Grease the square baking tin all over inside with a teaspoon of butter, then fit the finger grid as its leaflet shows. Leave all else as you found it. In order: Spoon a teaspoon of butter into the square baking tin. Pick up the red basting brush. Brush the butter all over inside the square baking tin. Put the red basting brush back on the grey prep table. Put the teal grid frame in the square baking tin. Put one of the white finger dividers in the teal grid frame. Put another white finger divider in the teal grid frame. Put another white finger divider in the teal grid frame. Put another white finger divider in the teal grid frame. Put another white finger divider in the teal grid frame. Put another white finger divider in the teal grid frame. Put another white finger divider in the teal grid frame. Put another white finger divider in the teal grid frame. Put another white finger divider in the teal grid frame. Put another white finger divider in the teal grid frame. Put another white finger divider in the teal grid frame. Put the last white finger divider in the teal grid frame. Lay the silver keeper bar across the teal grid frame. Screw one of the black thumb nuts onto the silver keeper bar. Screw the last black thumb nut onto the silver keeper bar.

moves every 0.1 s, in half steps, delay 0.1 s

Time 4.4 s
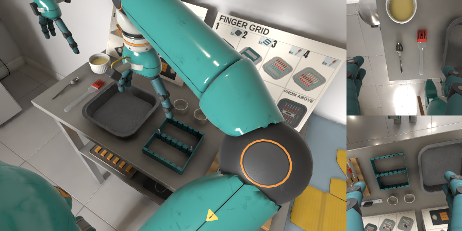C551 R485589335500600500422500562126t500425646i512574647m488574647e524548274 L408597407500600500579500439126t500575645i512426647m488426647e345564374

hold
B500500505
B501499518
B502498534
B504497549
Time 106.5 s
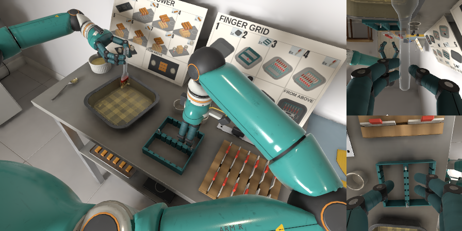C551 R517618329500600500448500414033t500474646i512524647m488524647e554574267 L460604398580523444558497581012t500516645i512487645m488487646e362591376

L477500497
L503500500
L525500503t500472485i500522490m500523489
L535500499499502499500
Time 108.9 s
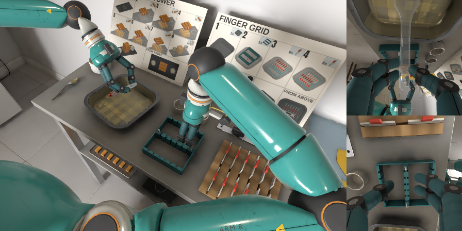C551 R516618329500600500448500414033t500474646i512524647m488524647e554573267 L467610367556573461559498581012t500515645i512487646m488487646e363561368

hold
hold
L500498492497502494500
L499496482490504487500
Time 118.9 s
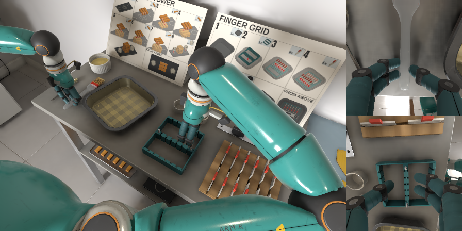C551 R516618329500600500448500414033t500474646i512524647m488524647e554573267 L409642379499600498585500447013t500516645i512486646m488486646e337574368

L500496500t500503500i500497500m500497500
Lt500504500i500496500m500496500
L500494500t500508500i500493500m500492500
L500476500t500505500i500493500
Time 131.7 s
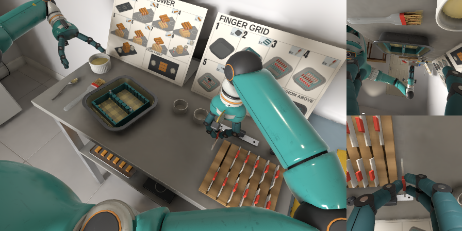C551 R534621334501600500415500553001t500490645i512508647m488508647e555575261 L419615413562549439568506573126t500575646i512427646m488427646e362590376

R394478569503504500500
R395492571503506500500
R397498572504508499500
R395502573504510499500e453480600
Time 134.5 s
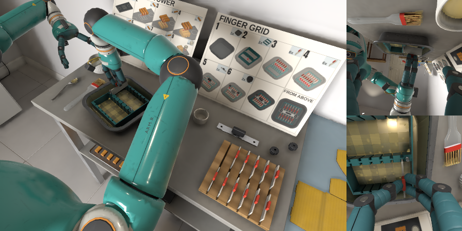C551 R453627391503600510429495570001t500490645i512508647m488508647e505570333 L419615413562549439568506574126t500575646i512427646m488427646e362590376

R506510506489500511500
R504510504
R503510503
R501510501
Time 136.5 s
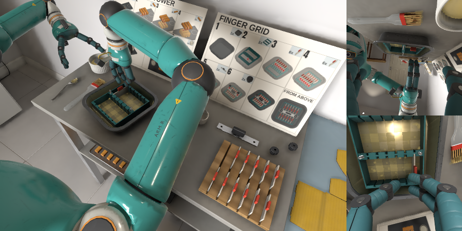C551 R461623386497600503428496569013t500485645i512515647m488514647e511571331 L419615413562549439568506574126t500575646i512427646m488427646e362590376

R602502429499492499500e598502428
R602504429497494500500e589504422
R603504431497494500500e582504415
R603504428499492499500e574504410
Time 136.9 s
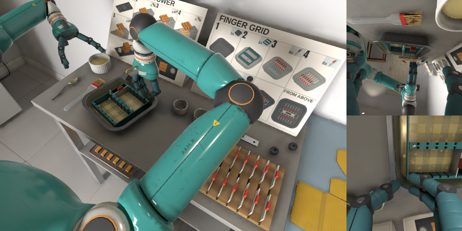C551 R484623370497600503424496565013t500485645i512515647m488514647e532570315 L419615413562549439568506574126t500575646i512427646m488427646e362590376

R603502428499492499500
R602504429497494497500
R602504429497494497500
R602502429499494499500
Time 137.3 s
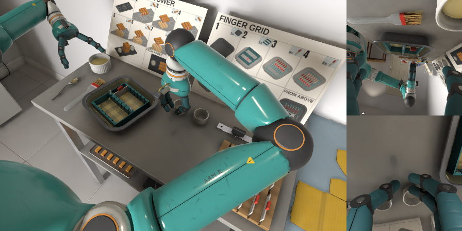C551 R509624353498600502421498561013t500485645i512515647m488514647e550573289 L419615413562549439568506574126t500575646i512427646m488427646e362590376

R602502429499492499500
R603504431497492497500
R603504431497494497500
R600502431499494499500
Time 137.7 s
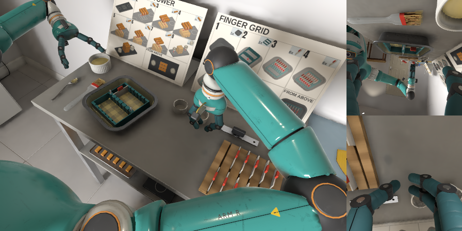C551 R529625339499600501418499557013t500485645i512515647m488514647e554575271 L419615413562549439568506574126t500575646i512427646m488427646e362590376

R596502432499494499500
R588502441499494499500
R565502458500496497500
R541502473500498497500
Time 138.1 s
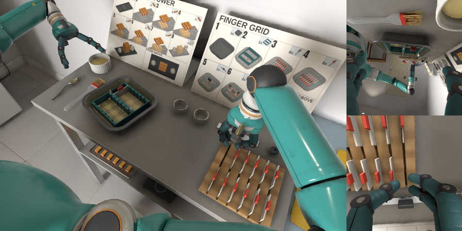C551 R549625325499600500415499553013t500485645i512515647m488514647e554576252 L419615413562549439568506574126t500575646i512427646m488427646e362590376

R518502487499498499500
hold
R500500500
hold
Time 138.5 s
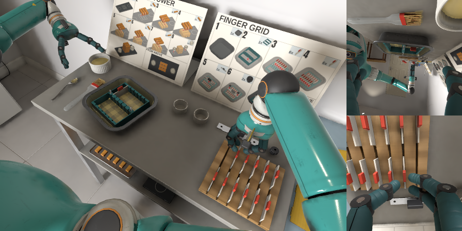C551 R553625322500600500415500552013t500485645i512515647m488514647e554576248 L419615413562549439568506574126t500575646i512427646m488427646e362590376

R500502500
R499516501
R499530501
R499534501
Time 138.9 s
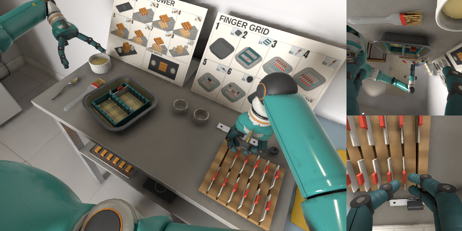C551 R553628322500600500415500552013t500485645i512515647m488514647e554576248 L419615413562549439568506574126t500575646i512427646m488427646e362590376

R500530500t500504500i500495500m500495500
R500520500t500505500i500494500m500494500
R501508499t500505500
Rt500505500i500494500m500494500
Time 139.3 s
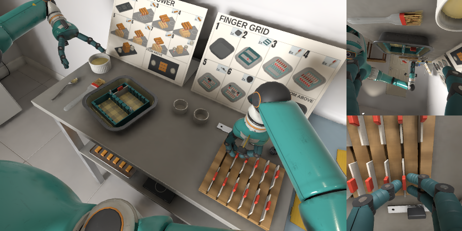C551 R552633322500600500415500552005t500488645i512511647m488510647e554576248 L419615413562549439568506574126t500575646i512427646m488427646e362590376

R501498499t500501500i500494500m500499500
Rt500504498i500496498m500496498
Rt500508496i500494497m500493497
Rt500512494i500493496m500491496
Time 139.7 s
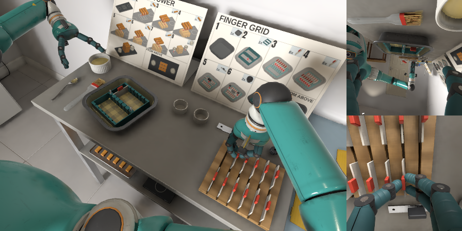C551 R553633322500600500415500552002t500489646i512508647m488508647e554576248 L419615413562549439568506574126t500575646i512427646m488427646e362590376

hold
R500496500i500492496
R500480500
R497462503
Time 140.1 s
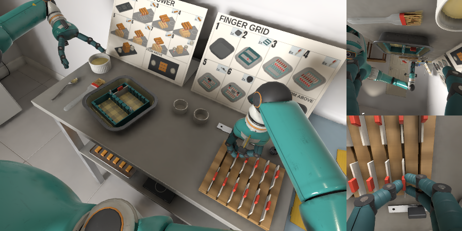C551 R553631322500600500415500552001t500490645i512508647m488508647e554576248 L419615413562549439568506574126t500575646i512427646m488427646e362590376

R476454516
R450454530
R422460547
R402466558e501488581
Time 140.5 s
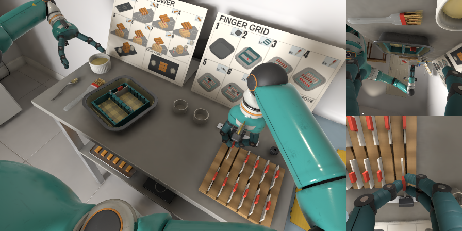C551 R543621328500600500415500552001t500490645i512508646m488508647e555576256 L419615413562549439568506573126t500575646i512427646m488427646e362590376

R394474566500502500500
R394478569501504499500
R392492571503506500500
R392498571506508500500
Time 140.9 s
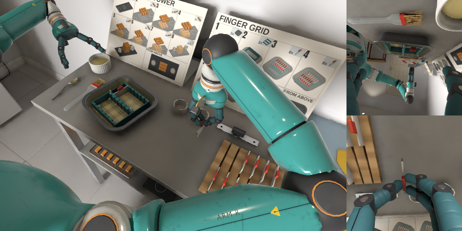C551 R519617344501600501416500555001t500490645i512508646m488508647e552572278 L419615413562549439568506573126t500575646i512427646m488427646e362590376

R394502572506510500500e463484602
R392502573506510500500e453480600
R394500572506510500500
R394502572506508500500
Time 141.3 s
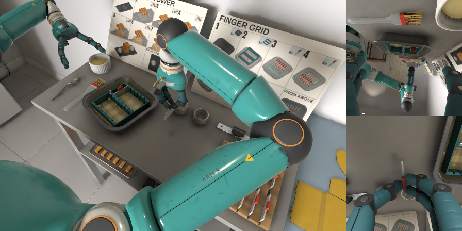C551 R499617358502600504420499560001t500490645i512508646m488508647e545569295 L419615413562549439568506573126t500575646i512427646m488427646e363590376

R395502573507508499500
R394502575506510497500e417486586
R392500573504510499500
R395502571507508499500
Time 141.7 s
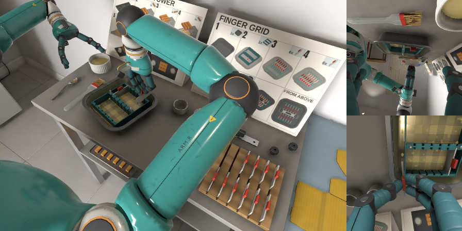C551 R475618374504600507424498565001t500490645i512508646m488508647e529567316 L419615413562549439568506573126t500575646i512427646m488427646e363590376

R411508561507508499500
R429514548506506500500
R459524530
R486532511e490512510
